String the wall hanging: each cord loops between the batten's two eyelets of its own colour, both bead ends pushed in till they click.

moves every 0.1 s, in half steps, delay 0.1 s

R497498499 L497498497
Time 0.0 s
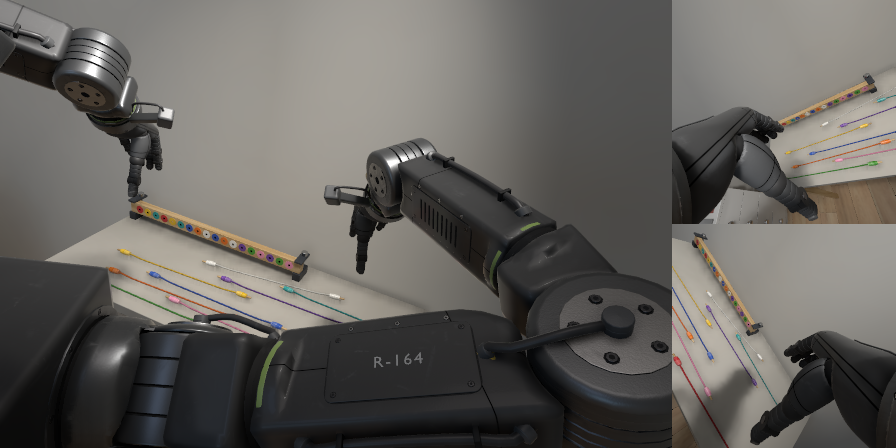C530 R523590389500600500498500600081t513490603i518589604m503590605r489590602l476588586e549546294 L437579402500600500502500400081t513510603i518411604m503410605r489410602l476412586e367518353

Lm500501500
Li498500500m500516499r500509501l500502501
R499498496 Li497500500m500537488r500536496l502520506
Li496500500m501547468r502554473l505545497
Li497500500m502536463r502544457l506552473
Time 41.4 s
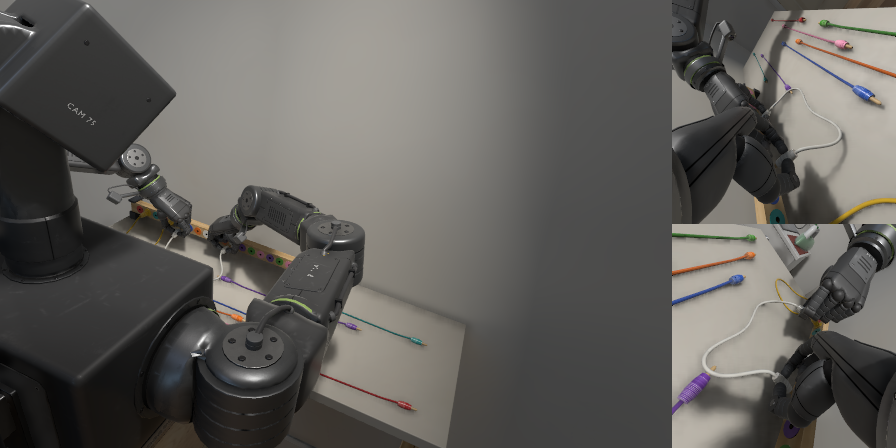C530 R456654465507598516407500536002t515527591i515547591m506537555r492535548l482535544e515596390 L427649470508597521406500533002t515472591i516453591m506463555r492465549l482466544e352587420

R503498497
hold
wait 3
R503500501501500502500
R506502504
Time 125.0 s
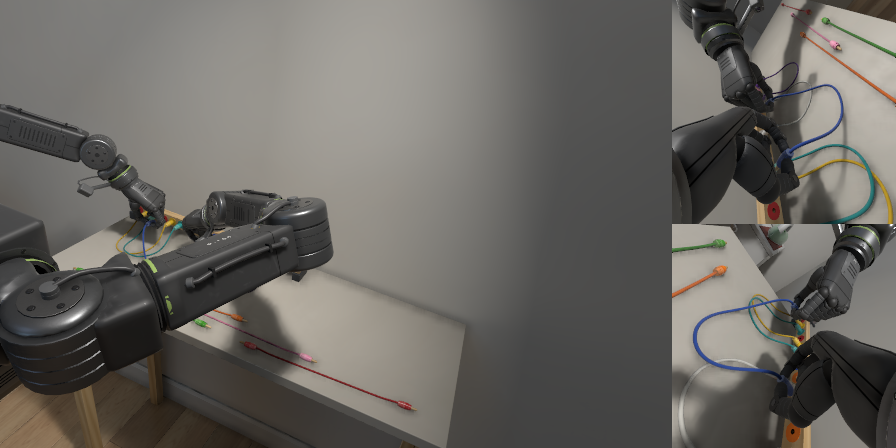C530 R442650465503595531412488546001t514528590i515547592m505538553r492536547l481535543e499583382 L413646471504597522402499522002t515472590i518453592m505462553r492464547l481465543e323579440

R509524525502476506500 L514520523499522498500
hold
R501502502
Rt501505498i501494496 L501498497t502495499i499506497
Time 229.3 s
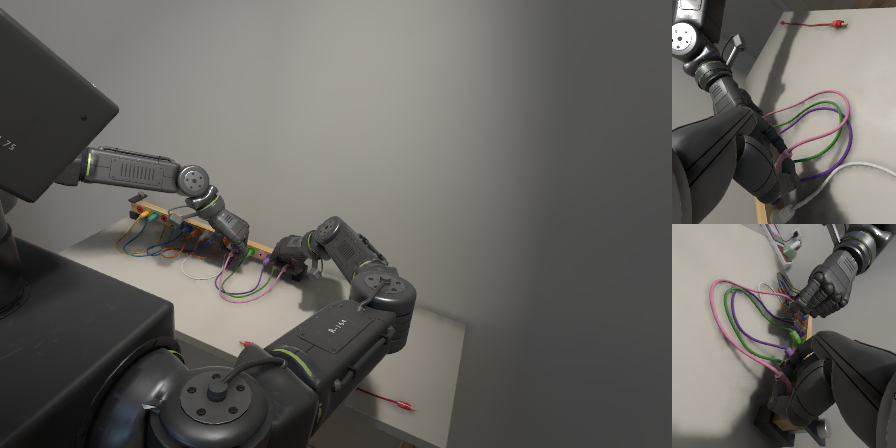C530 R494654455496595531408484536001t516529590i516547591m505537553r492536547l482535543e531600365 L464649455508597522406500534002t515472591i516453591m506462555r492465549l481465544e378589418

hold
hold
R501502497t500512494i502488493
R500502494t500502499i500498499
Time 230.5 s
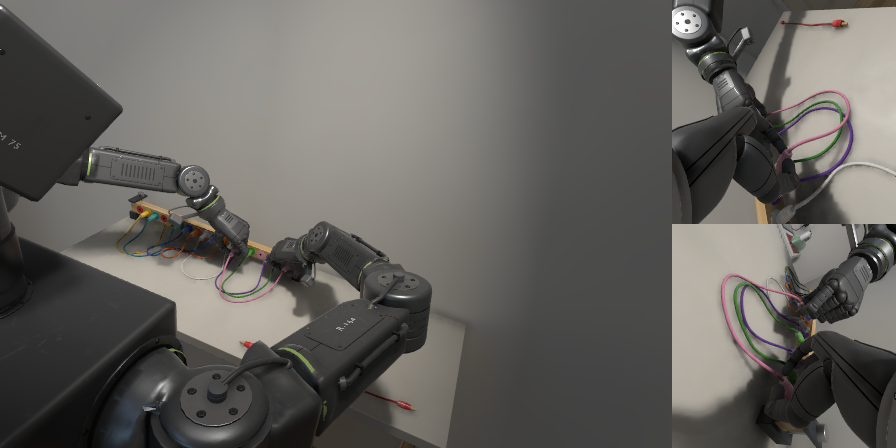C530 R494655453507592540407491536008t516524590i515552592m505537553r492536547l482535543e536596362 L464649455508597522406500534002t515472591i516453591m506462555r492465549l481465544e378588418

Rt498504501i500495500
Rt499504501
R499500496503500497500t500503500i500495500
Rt500503500i500495500
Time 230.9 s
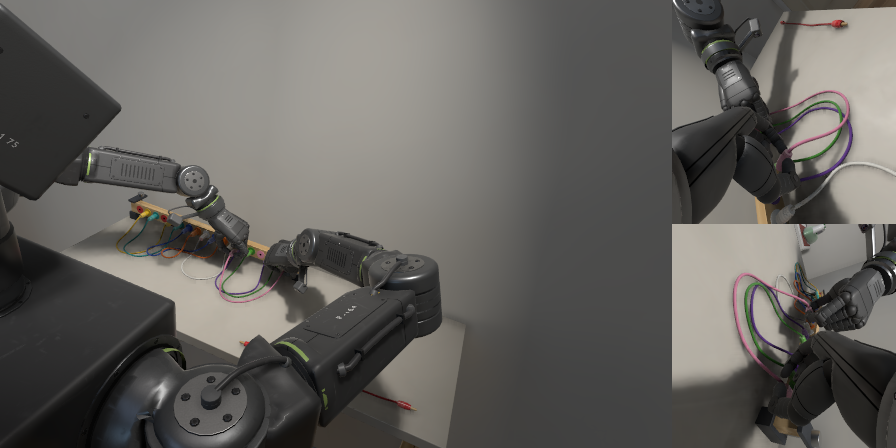C530 R493654451515588546407496537002t515528591i515548592m505536562r492533555l482533550e537588361 L464649455508597522406500534002t515472591i516453591m506462555r492465549l481465544e378588418

Rt500503500i501495500
R499498498t500504500
R501498504t500504500i501495499
R505500507t500505499i501495498 Lt499497499l501501501
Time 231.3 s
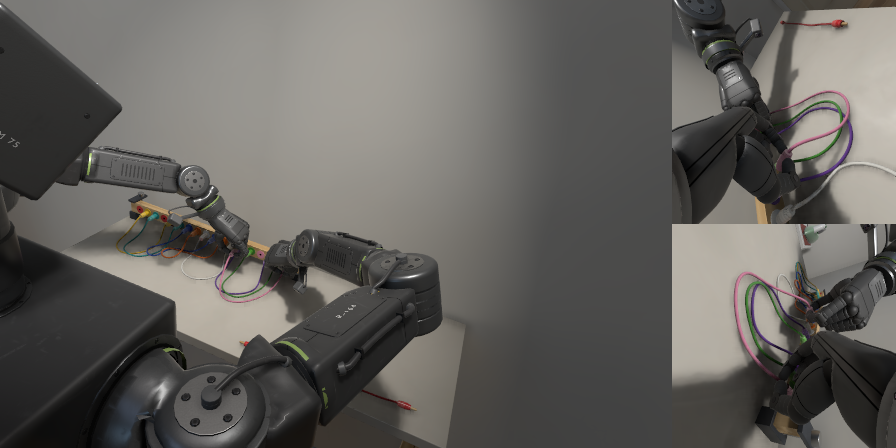C530 R493654451515587547407497537000t515531591i516544592m505536562r492533555l482533550e537588361 L464649455508597522406500534002t515472591i516453591m506462555r492465549l481465544e378588418

R506500511t500505499
R507498513500500500500t500505497i500495496
R505498513t501511493i502489492m500500498r500501498l500500498
R507498514t500509495i501491494m500500497r500500497
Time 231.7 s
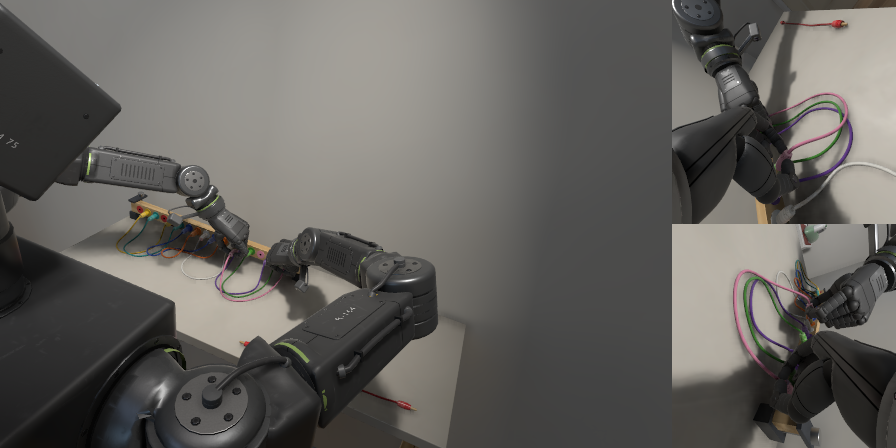C530 R494655453515587546407497536000t515531591i516544592m505536562r492533555l482533550e536590361 L464649455508597522406500534002t514473591i516453591m506462555r492465549l482466545e378588418

Rt500506498i501494497
Rm500500498r500500498l500501498
hold
Rr500501500
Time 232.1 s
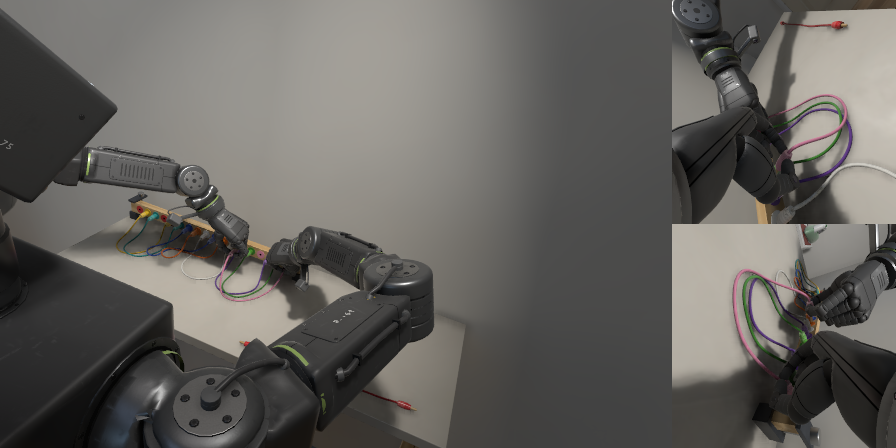C530 R494655453515587546407497536000t515531591i516543592m505537559r492534552l482534547e536591362 L464649455508597522406500534002t514473591i516453591m506462555r492465549l482466545e378589418

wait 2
R503498503t500505498i501496497m500500501l500499501
R501498496t500500499i500503499m500500502r500500501l500500501
R500498494t499494500i499510499r500499502l500500501
R498496494t499492501i498512500m500500502r500499503l500500501
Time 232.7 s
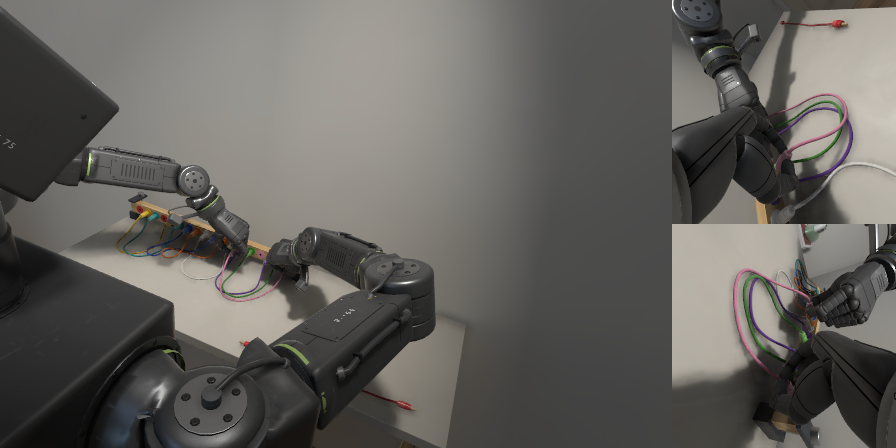C530 R494655453515587547407497536000t515531590i516545591m506536560r492534553l482533548e536591362 L464649455508597522406500534002t514473591i516453591m506462555r492465549l482466545e379589418

R497490491t499492501i498512501m500500502r500500502l500500501
R493484487i498510502l500500501
R493476486t500499500i499507501l501499502
R496468482i500500501 L503500497
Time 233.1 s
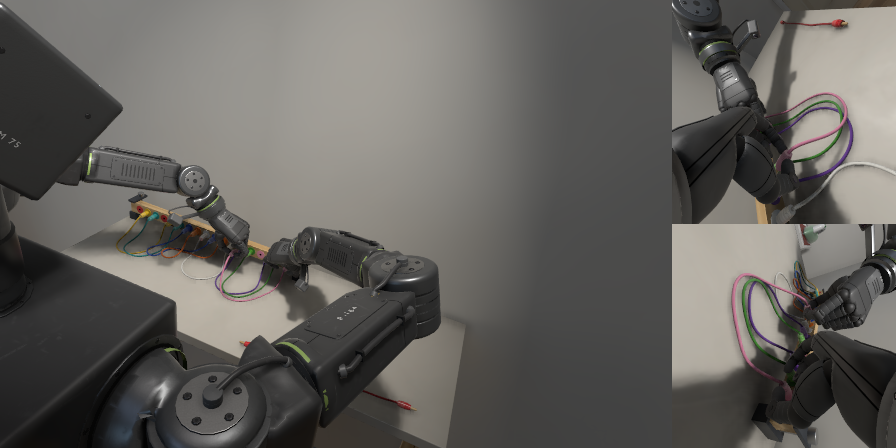C530 R494653452515587547407497536012t514523591i514558592m506536562r492534555l482533549e537589361 L464649455508597522406500534002t514473591i516453591m506462555r492465549l482466545e378588418

R510460473i500498500 L522502496498504501500
R525456463i500497500e531470468 L541504496498506501500
R536462451e538472459 L551512501498508501500
R540468445e540470452 L551518507498510501500
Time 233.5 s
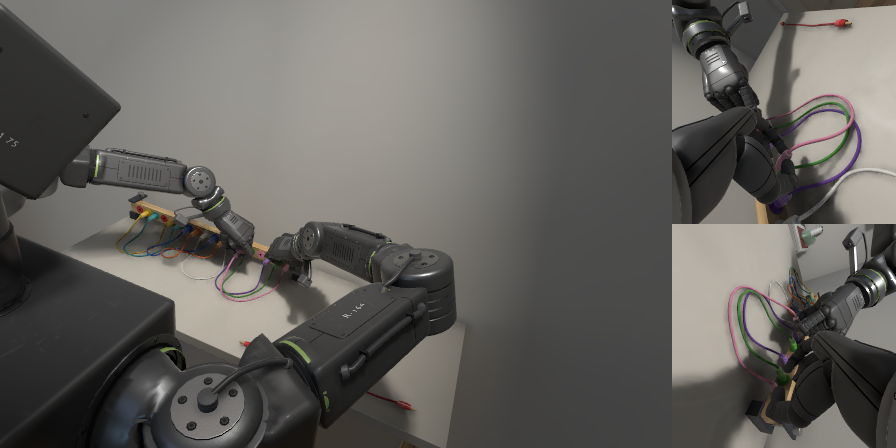C530 R496647448515587547407497537010t514523591i514556592m506536562r492534555l482532550e540584358 L468650455508598520407500536002t514473591i516453591m506462555r492465549l482466545e381589418

R533478448e535480456 L543518512497508499500t500496499
R524484455 L533516510499508498500t501495498i501505497
R513490472 L519510506t501494498i501506497m500500499r500500499l500499499
Lt501493497m500500498r500499498
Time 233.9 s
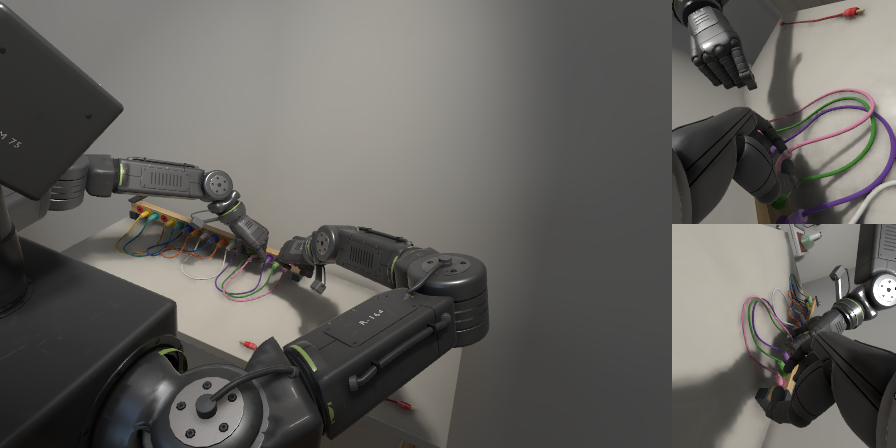C530 R501643440515587547407497537010t515523591i514556592m506536562r492534555l482532550e547579350 L475653457510598519409501540002t514472591i516453591m506462555r492465549l482466545e392593418

Lt500496499i501504498
R499498496 Lt500497499m499500500r499500500
Lm500500501r500501501
Li500504498l500500501
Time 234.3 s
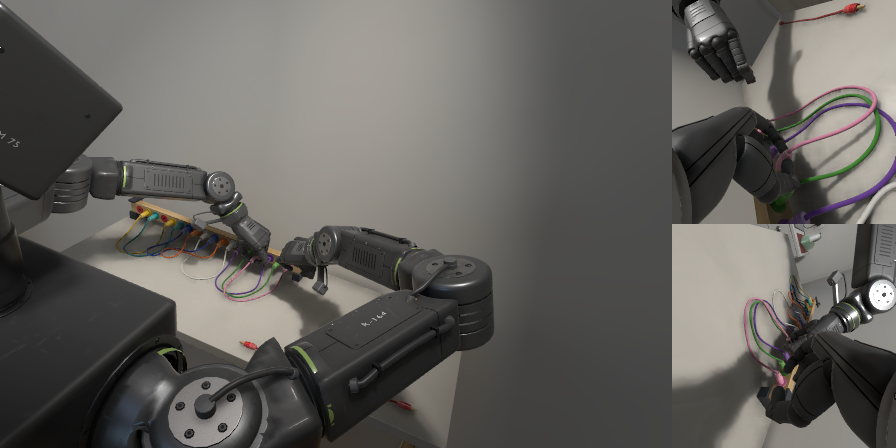C530 R502643439515587546407497537010t515523591i514556592m506536562r492534555l482532550e548579349 L476654458510598519409501541002t514472591i516453591m505462554r491464548l482465544e393594418

Lm500500501
L498496501499498498500
L499496504
L500496506
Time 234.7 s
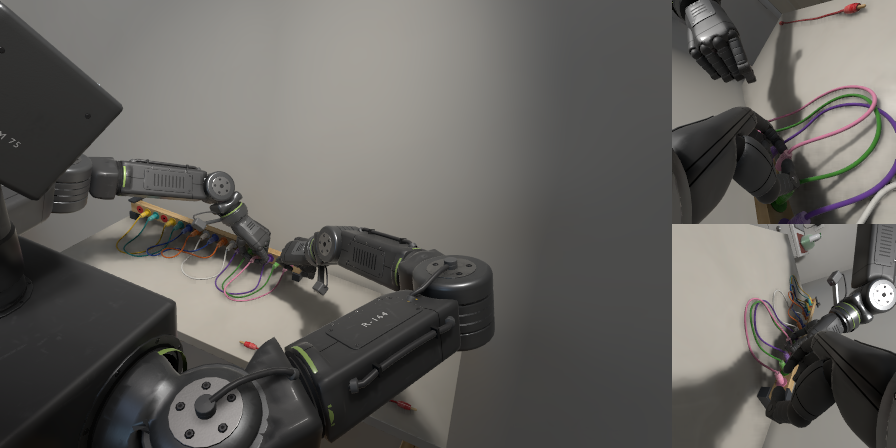C530 R502643438515587546407497537010t515523591i514556592m506536562r492534555l482532550e548579349 L476654458510598519409502541002t514472591i516453591m505462555r492465549l482465545e393594418

L502498506
L503498508
hold
L501498502
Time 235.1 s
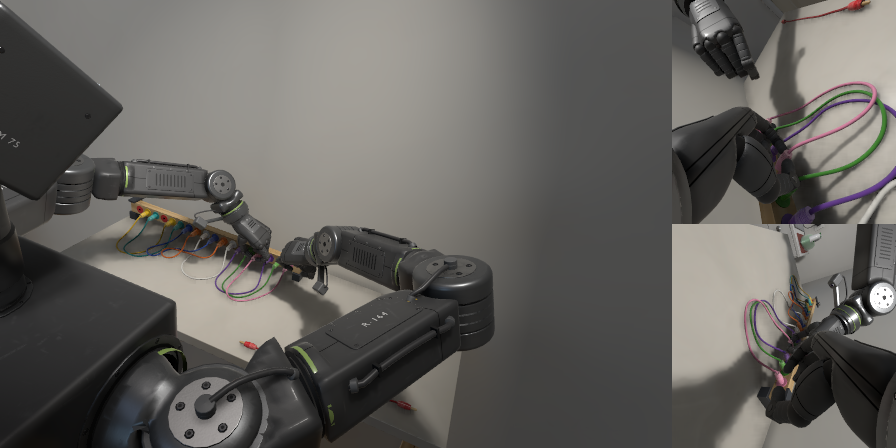C530 R502643438515587546407497537010t515523591i514556592m506536562r492534555l482532550e548579349 L477653459511598519409502540002t514472591i516453592m505462555r492465549l482465545e394595418

hold
hold
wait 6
L500500500500498500500t500495498i501505497m500500501r500500501
L501500502t501492497i502508495
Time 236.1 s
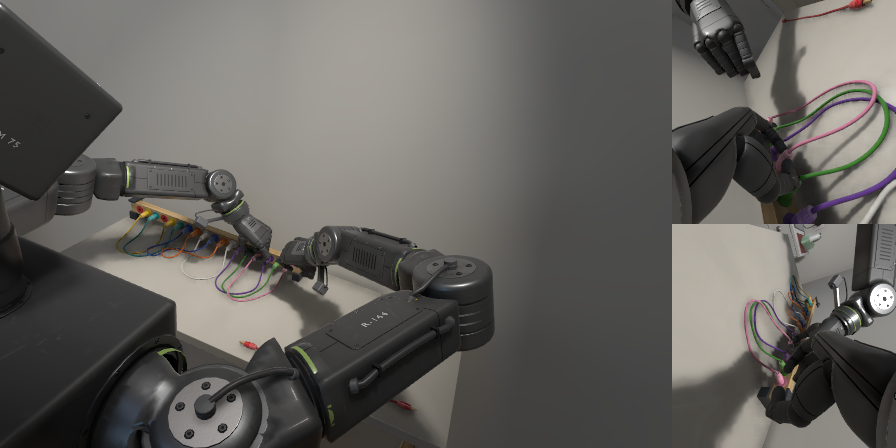C530 R502643438515587546407497537010t515523591i514556592m506536562r492534555l482532550e548579349 L477653460510598519408502540002t514472591i516453591m505462555r492465549l482465545e395595418

L501502504500496500500t501490496i502510494m500500499r500499499l500500499
L500504506500494500500t501488495i502511493
L501504508t501486493i501513491m500500498
L501504510t502484492i503515490r500500499l500500499
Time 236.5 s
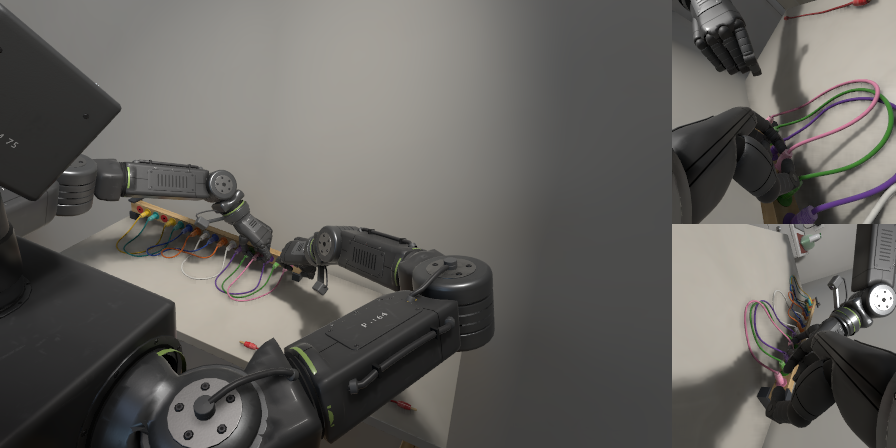C530 R502643438515587547407497537010t515523591i514556592m506536562r492534555l482532550e548579349 L477654460510598519408502538001t514472591i515453591m505462554r492464548l481465544e396595418

L501504510t502483490i504516488m500500499
L500504511t502481489i504518487
Lt502480488i504518486
L499504509500498500500
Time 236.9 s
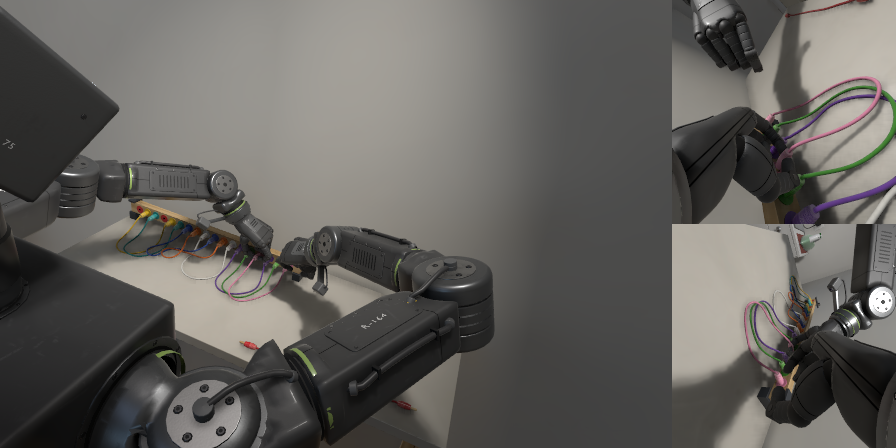C530 R502643438515587547407497537010t515523591i514556592m506536562r492534555l482532550e548579349 L477654461510598519407502538001t516471590i516453591m505463553r492464547l481465543e397596417

hold
hold
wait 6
L497502503t500489495i502512493
L496502499t500499500i500501500
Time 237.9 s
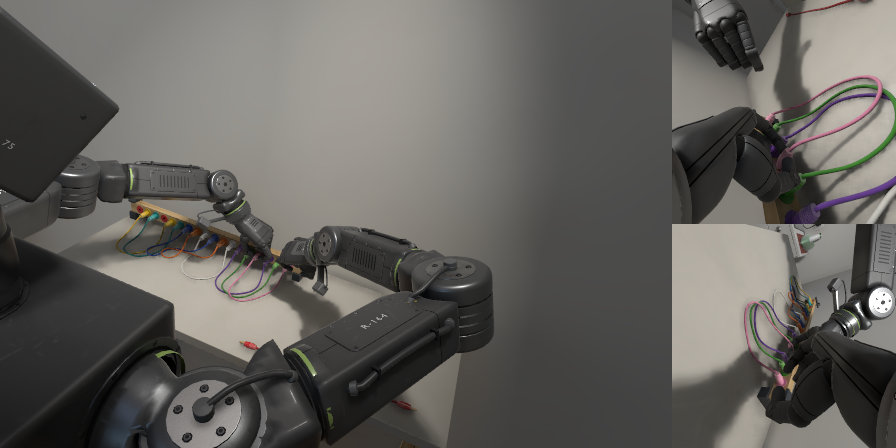C530 R502643438515587547407497537010t515523591i514556592m506536562r492534555l482532550e548579349 L478654461510598519407502537001t516471590i516453591m505463553r492464547l481465543e397596417

Lt500501500i500499500
L495504498t500502500i500498500
L497502497508500497500t500503500i500498500
L495502493515500495500t500503500i500497500
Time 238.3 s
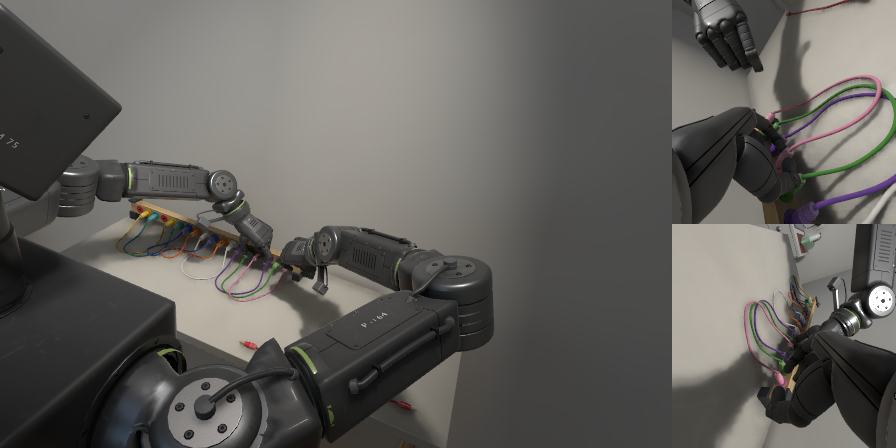C530 R502643438515587546407497537010t515523591i514556592m506536562r492534555l482532550e548579349 L477654461510598519407502537003t516472590i516451592m505463553r492464547l481465543e396596418

L491502486520500491500t500504500i499496500e456486503
L488502479522498490500t500505501e450482503
L487500475523498488500i499497500
L488500477521500488500
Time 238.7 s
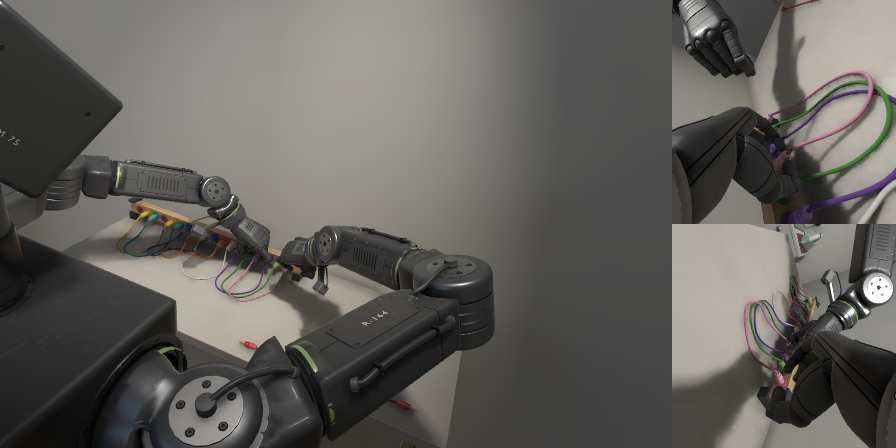C530 R502643438515587546407497537010t515523591i514556592m506536562r492534555l482532550e548579349 L476654460514594530407502536008t516476590i515447591m505463553r492464547l481465543e390594418

L492498484516500490500t500501500m500500501r500500501l500500501
R499498498 Lt499498500m500501504
L498498494m500500505r500502505l501502504
Lm500500505r500501504l501501503
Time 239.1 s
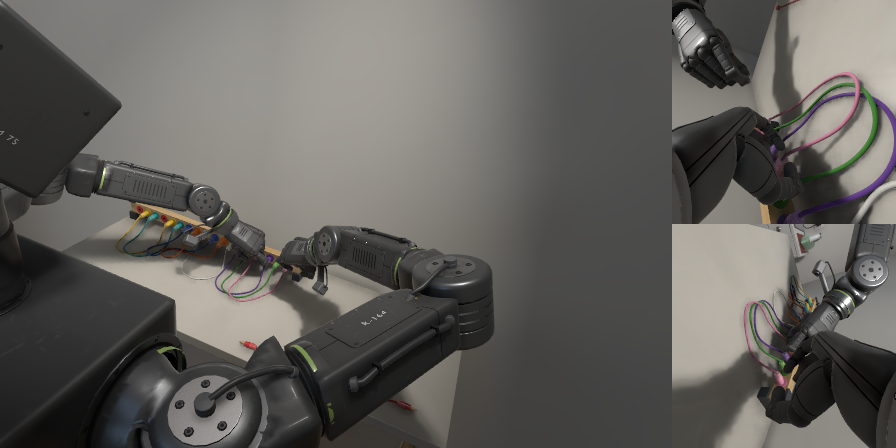C530 R502643438515587546407497537010t515523591i514556592m506536562r492534555l482532550e548579349 L475654458519591538407504536009t515477591i515446591m505463556r492464548l481465544e384592418

Lm500500505l501502503
Lt500499500r500500502l501501502
L499498496504500499500t500496500i501505501m500500503r500501504l500500503
L501498496511502496500t500496500
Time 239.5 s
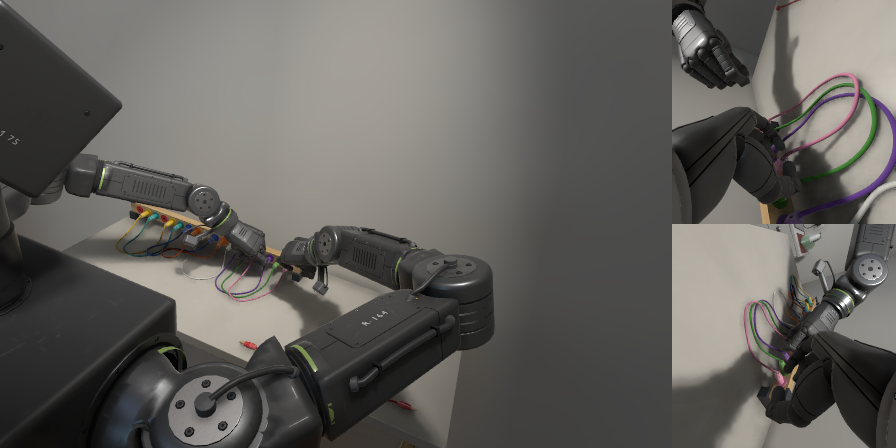C530 R502643438515587546407497537010t515523591i514556592m506536562r492534555l482532550e548579349 L475654457519590538407504536008t515475591i515446591m505463561r492466553l482468548e383592418

L500496494513502495500t500496500m500500501
L501496496i500506500
Li500506500
L502500499t500498500i501506499
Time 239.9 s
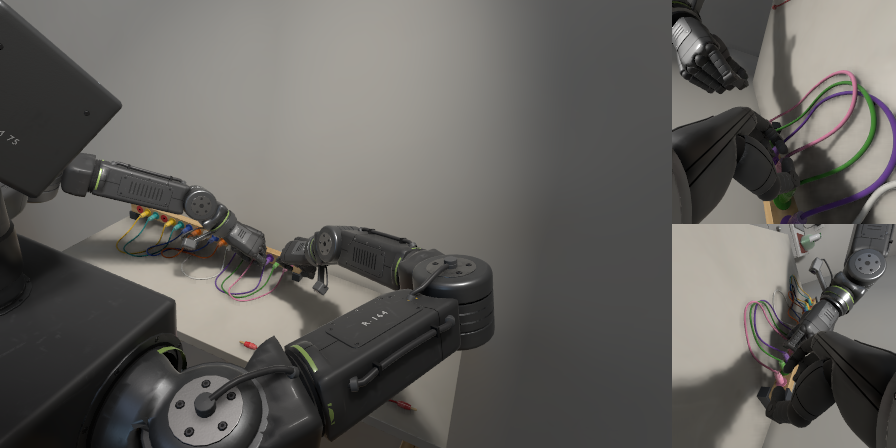C530 R502643438515587546407497537010t515523591i514556592m506536562r492534555l482532550e548579349 L475654457521588543407504537000t515471591i515453593m505463562r492467556l482467550e382591418

L503500501t500496500i501505499
L501500502i501505498
L501500502t499495499
L501502502t499494499
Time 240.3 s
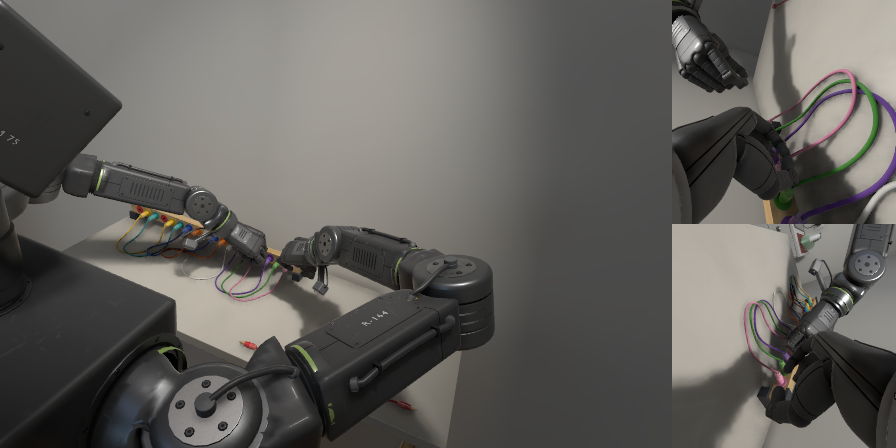C530 R502643438515587546407497537010t515523591i514556592m506536562r492534555l482532550e548579349 L476654458521588543407504538000t515469591i516457592m505463562r492467556l482467550e383591418

L500502500t500496497i501504497
L500502500t501490494i502510493m500500498r500500498l500500499
Lt502484489i503515488m500500497l501500498
L500500500t502482488i503516487r500500497
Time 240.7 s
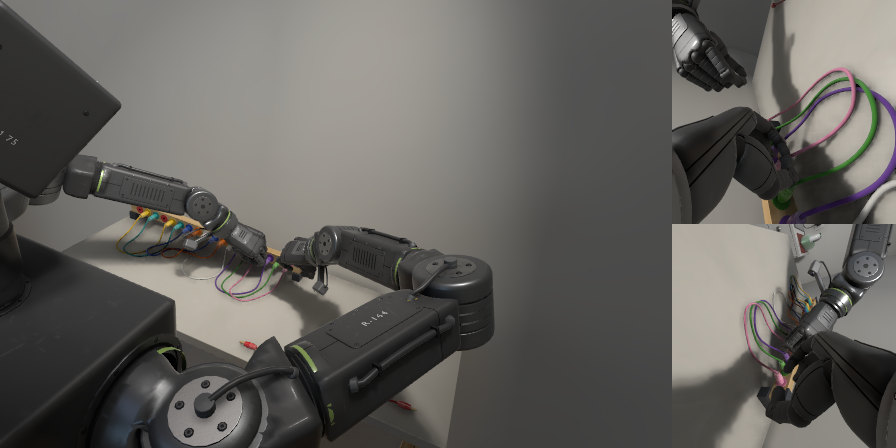C530 R502643438515587546407497537010t515523591i514556592m506536562r492534555l482532550e548579349 L476654458521588543407504538000t515468591i516457592m505463561r492466555l482467549e383592418

L501500502m500500497l501500498
L502500506t502483489r500500498l500500498
L504498511m500500497r500500498l500500498
L505498513r500500498l500500498
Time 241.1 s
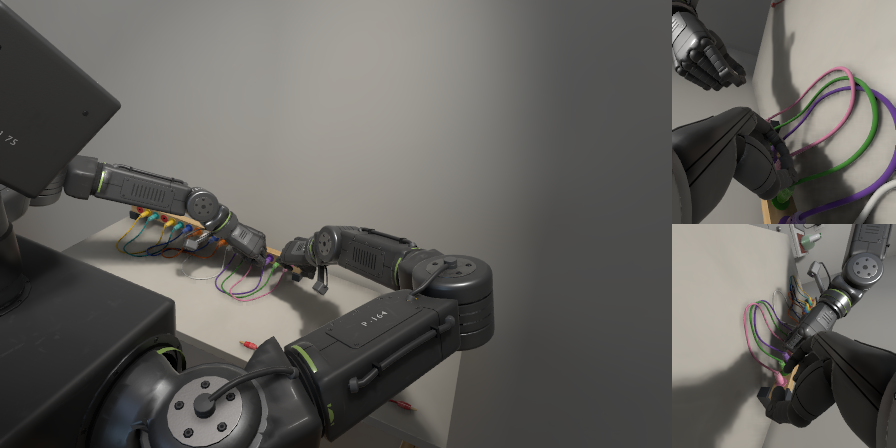C530 R502643438515587546407497537010t515523591i514556592m506536562r492534555l482532550e548579349 L476655458521588543407504538000t515468591i516458591m505463558r492467552l482467547e383592418

L506498517m500500497r500500498
L507500519r500500498l500500498
L506500517m500500498r500500498
Lm500499498l500499498
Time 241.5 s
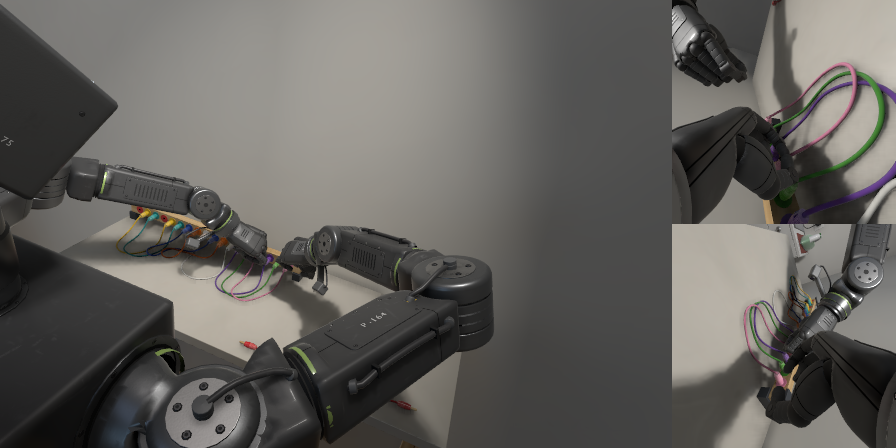C530 R502643438515587547407497537010t515523591i514556592m506536562r492534555l482532550e548579349 L477654459521588543407504537000t516468590i516458591m505463555r492467550l482467545e385594418

L503500514r500499498
hold
Ll500499499
Lr499499499
L502500512i503515489r499499500l500499500
L499500504t501489493i502509493m500501502r500500501l500500501
L497500497t499500498i499497498m500501506r500501503l500501503
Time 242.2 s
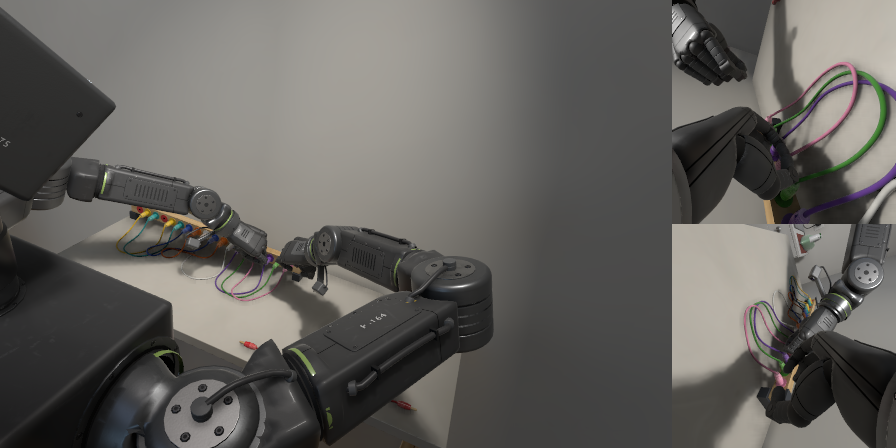C530 R502643438515587547407497537010t515523591i514556592m506536562r492534555l482532550e548579349 L477654460521588543407503537000t516468590i516458591m505462553r492465547l482465543e385594418

L496500495t499508501i498488500r500501506l501502506
L496498495t499510502i498487501l500501504
L495492491t498511503i498487502m500500502r500500504
L494486489t499509501i499490502m500500502r500500503l500500501
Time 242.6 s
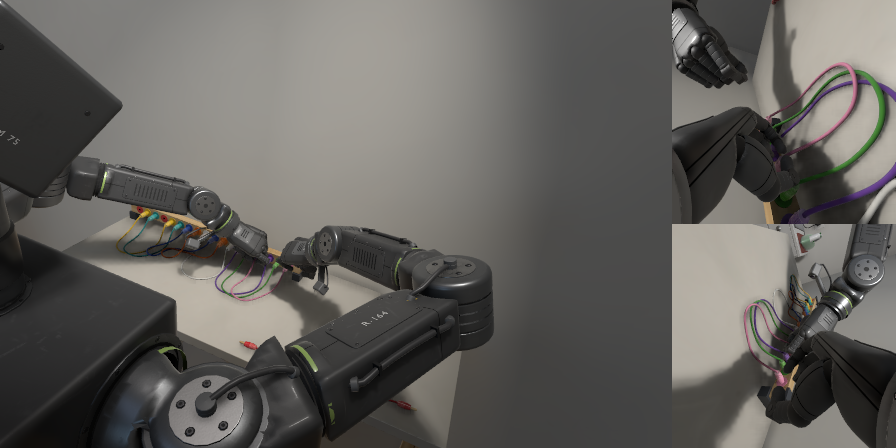C530 R502643439515587546407497537010t515523591i514556592m506536562r492534555l482532550e548579349 L477654459521588544407503537003t515472590i515450590m505463559r492466553l482467548e384593418

L493476486t499505500m500500503r500500502l500500501e492474501
R502498495500502500500 L493468481500498500500t500501499i500501500l500500501e490464501
R516498479498516501500 L492458471500494500500t500498500i500504500l500500501
R531498461496532499500e508456476 L492454460498488501500t500497500
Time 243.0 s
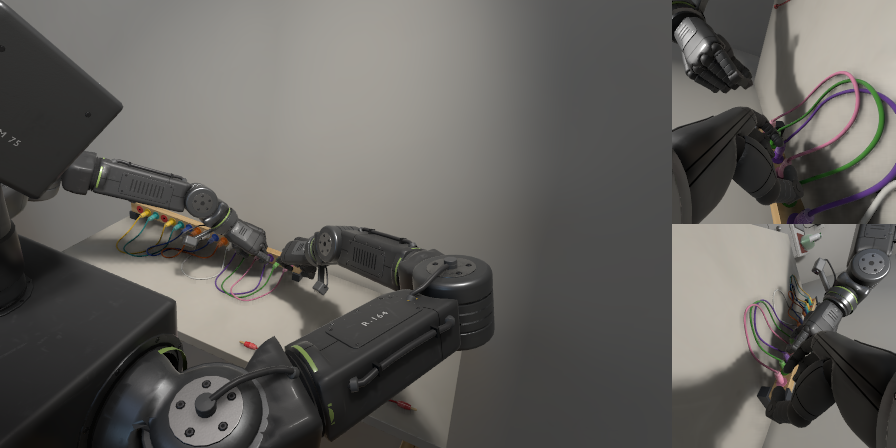C530 R502643439515587546407497537010t515523591i514556592m506536562r492534555l482532550e548579349 L476651458521588544407503537015t514480591i514441592m505463562r492466555l482466549e382589418

R543498447494544502500e518462462 L490460453499476503500l501501501
R547498441494550502500e529490451 L489472451497466503500e521392486
R551500440495552504500e534510446 L490482446495458504500
R556500438495558504500e537524438 L490490442491446503500
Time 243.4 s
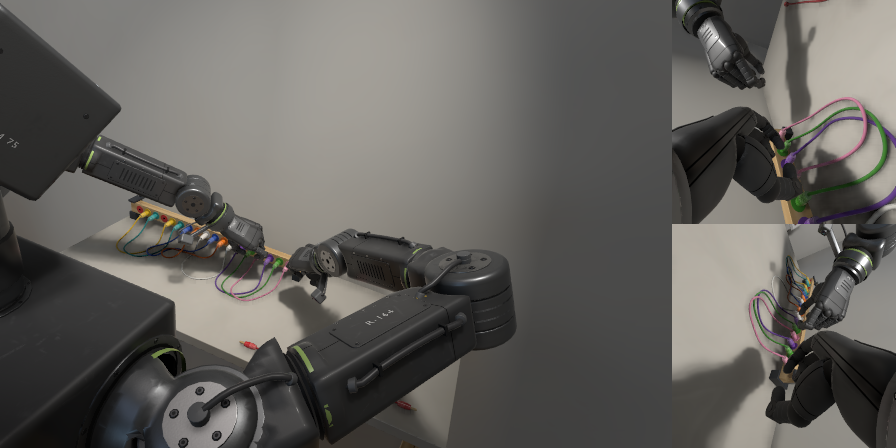C530 R509643431524589539417498556010t515523591i514556592m506536562r492534555l482532550e551573342 L474645451515588546404502526011t514477591i514444592m505463562r492466555l482467550e382574417

R560498434495562504500 L491494439492434501500
R563496433495566504500 L491494444493424498500
R563496431496566506500 L493494445494422496500
R564500429496564506500 L493498443494422496500e540522505
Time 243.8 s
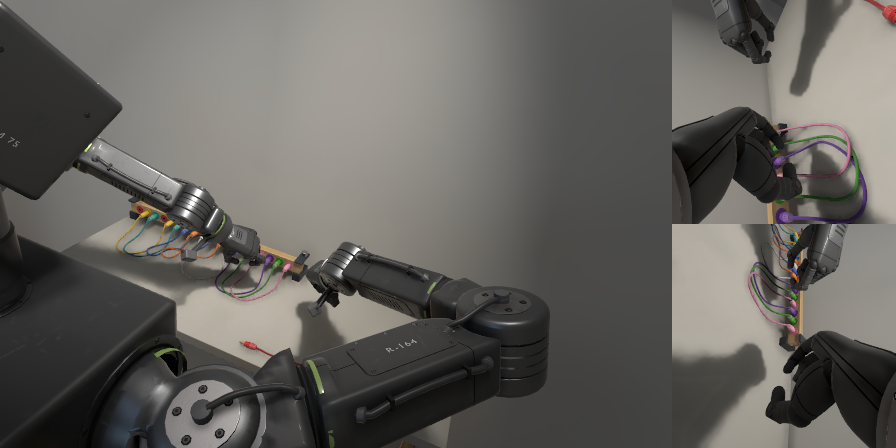C530 R519643420533590527441498581010t515523591i514556592m506536562r492534555l482532550e557578331 L472644441497590543400501492010t514477591i514444592m505463562r492466555l482467550e381574417

R564502429496564506500 L492502441495424498500e552506503
R564506429496564506500 L490506442493424498500e570494499
R563510431496564506500 L490508442493424498500e582474492
R561516432496564506500 L490512442492424496500e596456483
